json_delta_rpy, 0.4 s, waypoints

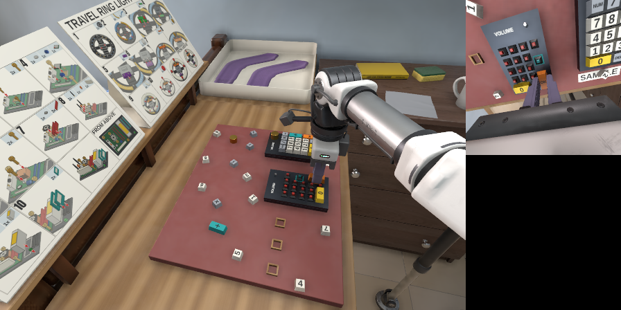R 566 4 927, 0 1 -100, 2 -100 -1, 15. Camera 606 467 1387, 25 -70 -67, -96 -29 -6

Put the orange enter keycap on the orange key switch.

{"arm": {"position": {"x": -0.1, "y": 0.0, "z": 0.2}, "grip": 0.27}}
